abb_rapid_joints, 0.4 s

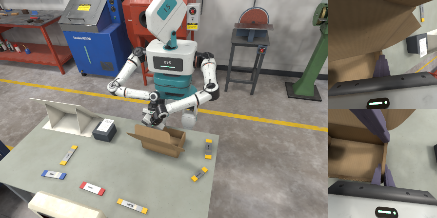R joints 63 23 -90 114 -148 93 96, 453 -55 832, 52 -4 -86, -9 -100 0, 10. L joints 86 18 -99 77 -77 52 50, 534 -56 893, 7 -50 -86, -8 -87 49, 0. Torso joints 368. Base. Camera 1276 380 1869, -70 -27 -67, -30 95 -7
T_ROB_R: MoveAbsJ [63.0,23.0,-90.2,114.3,-147.9,93.5,95.5], vmax, fine, tool0;
T_ROB_R: g_MoveTo 9.6;
T_ROB_L: MoveAbsJ [86.2,17.6,-98.8,76.5,-76.9,52.1,49.6], vmax, fine, tool0;
T_ROB_L: g_MoveTo 0.0;
Set_torso [367.8];
Set_base [0.0,0.0,0.0];

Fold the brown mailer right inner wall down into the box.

T_ROB_R: MoveAbsJ [63.1,22.9,-90.2,114.6,-148.0,94.0,95.7], vmax, fine, tool0;
T_ROB_R: g_MoveTo 25.6;
T_ROB_L: MoveAbsJ [89.3,21.1,-100.0,80.9,-75.8,54.2,50.7], vmax, fine, tool0;
Set_torso [369.0];
Set_base [0.0,0.1,0.0];
